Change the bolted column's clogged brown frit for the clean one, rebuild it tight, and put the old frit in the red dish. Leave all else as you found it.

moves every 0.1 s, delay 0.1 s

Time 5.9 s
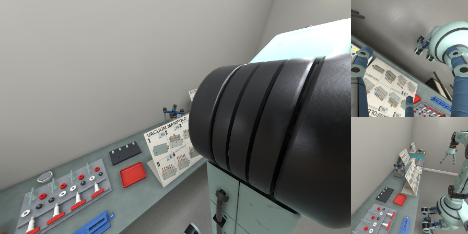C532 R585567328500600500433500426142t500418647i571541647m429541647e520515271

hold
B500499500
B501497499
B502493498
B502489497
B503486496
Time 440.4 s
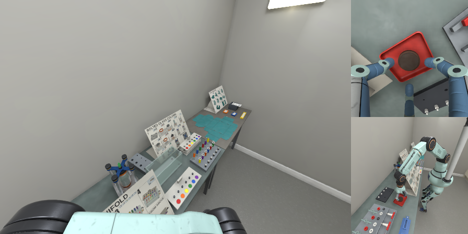C532 R383678245500600500407500537065t500459647i535520647m465520646e450563260

R506453484
R508454480
R509455479
R508459480
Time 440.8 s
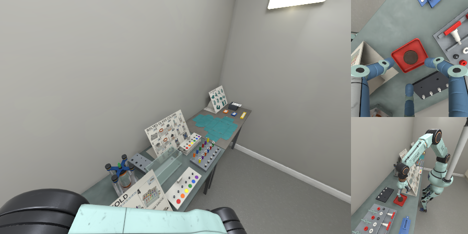C532 R386657238500600500407500537065t500459647i535520647m465520646e457551258

R507464483
R506472486
R504480490
R502489495
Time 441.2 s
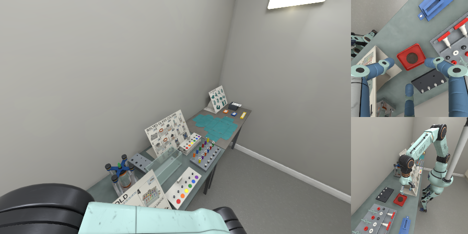C532 R390643231500600500407500537065t500459647i535520647m465520646e464544256

hold
hold
hold
hold
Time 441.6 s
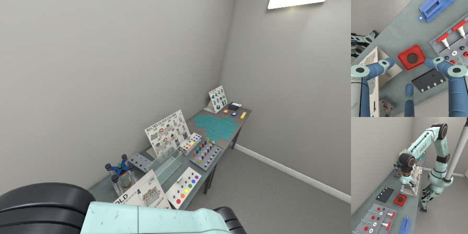C532 R390641230500600500407500537065t500459647i535520647m465520646e465543255

hold
hold
hold
hold
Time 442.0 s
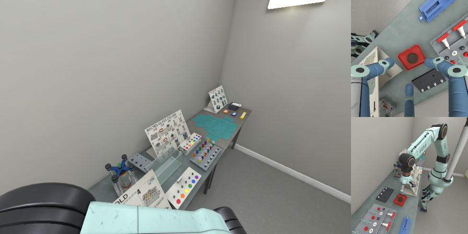C532 R390641230500600500407500537065t500459647i535520647m465520646e465543255

hold
hold
hold
hold
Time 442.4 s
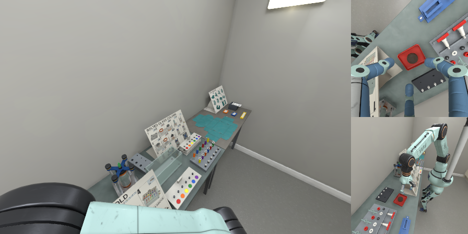C532 R390641230500600500407500537065t500459647i535520647m465520646e465543255

done
